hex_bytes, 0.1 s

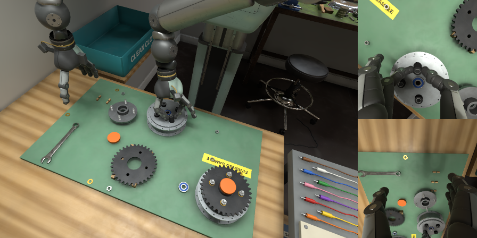R -293 480 532, 0 100 1, 24 0 97, 126, tips 0 -74 145, 23 72 147, 0 72 147, -23 72 147. L 28 542 476, 16 95 -25, -96 9 -28, 13, tips 0 17 144, 23 -78 145, 0 -14 146, -23 -86 142. Base. Camera 626, 8 76 65, 99 -10 0

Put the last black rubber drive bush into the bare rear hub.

8008008008008008000008008008008008008008008008008008008008008008007F1794805FF1800800800800800800800800800800800800800800800
